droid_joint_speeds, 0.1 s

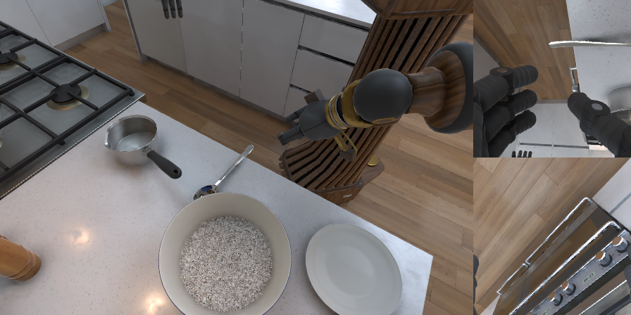R joints 53 0 61 0 -114 -90, 699 -236 194, 0 0 -100, 0 100 0, 126, tips 0 -75 145, 23 74 147, 0 74 147, -23 74 147. L joints -15 79 104 -73 57 31, 475 411 169, 26 -53 -81, 88 48 -3, 26, tips 0 23 144, 23 -21 146, 0 -21 146, -23 -21 146. Torso joints 916. Camera 684 787 598, -14 -60 -79, -98 20 2

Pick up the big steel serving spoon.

[0.00, 0.00, -0.01, 0.00, 0.00, 0.00, 0.00, 0.000, 0.000, 0.000, 0.000, 0.000, 0.000, 0.000, 0.000, 0.000, 0.000, 0.000, 0.000, 0.06, -0.40, -0.09, -0.09, -0.02, 0.81, 0.78, 0.000, 0.000, 0.000, 0.000, 0.000, 0.000, 0.000, 0.000, 0.000, 0.000, 0.000, 0.000, 0.000]
